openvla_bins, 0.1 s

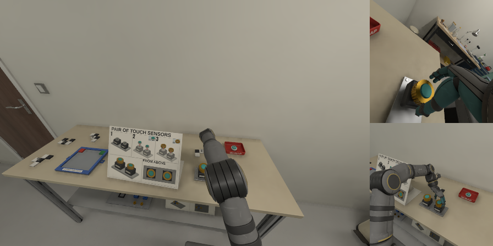R 206 246 674, 0 83 55, 85 29 -44, 68, tips 10 -1 104, 20 80 106, 4 79 106. Base. Camera 661, 0 -84 -55

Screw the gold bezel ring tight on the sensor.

128 122 121 128 119 122 244 128 128 128 128 128 128 128 128 128 128 128 128
